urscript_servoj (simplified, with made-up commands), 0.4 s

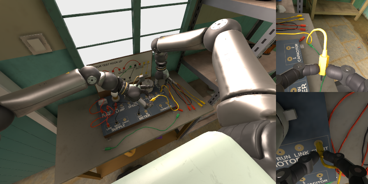R joints 106 38 -135 74 -73 24 -142, 551 -413 86, -21 -9 -97, -10 -99 11, 4, tips 0 -14 145, 23 98 133, 0 8 146, -23 97 134. L joints 81 12 -89 95 -41 24 163, 393 -230 216, -39 -75 -53, -92 36 18, 7, tips 0 15 129, 23 -95 136, 0 -10 131, -23 -96 135. Torso joints 758. Base. Head -24 49. Camera 127 -34 661, 60 -27 -76, -41 -91 0
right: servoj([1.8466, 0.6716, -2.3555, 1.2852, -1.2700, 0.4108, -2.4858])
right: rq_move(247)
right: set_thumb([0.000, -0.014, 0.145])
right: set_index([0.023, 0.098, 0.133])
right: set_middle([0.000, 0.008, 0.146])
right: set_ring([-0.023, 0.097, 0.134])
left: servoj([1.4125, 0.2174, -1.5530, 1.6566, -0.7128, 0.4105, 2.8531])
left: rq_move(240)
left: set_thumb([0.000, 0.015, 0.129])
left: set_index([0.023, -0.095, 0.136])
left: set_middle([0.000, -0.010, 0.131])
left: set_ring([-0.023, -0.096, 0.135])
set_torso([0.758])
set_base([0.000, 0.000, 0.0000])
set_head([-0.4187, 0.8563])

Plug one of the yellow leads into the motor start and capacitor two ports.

right: servoj([1.8206, 0.6635, -2.3572, 1.2635, -1.2527, 0.4092, -2.4894])
right: rq_move(255)
right: set_thumb([0.000, -0.007, 0.143])
right: set_index([0.023, 0.099, 0.132])
right: set_middle([0.000, 0.001, 0.143])
right: set_ring([-0.023, 0.099, 0.132])
left: servoj([1.4129, 0.2136, -1.5541, 1.6488, -0.7131, 0.4143, 2.8516])
left: rq_move(255)
left: set_thumb([0.000, 0.011, 0.127])
left: set_index([0.023, -0.099, 0.132])
left: set_middle([0.000, -0.003, 0.127])
left: set_ring([-0.023, -0.096, 0.134])
set_base([0.000, 0.000, -0.0001])
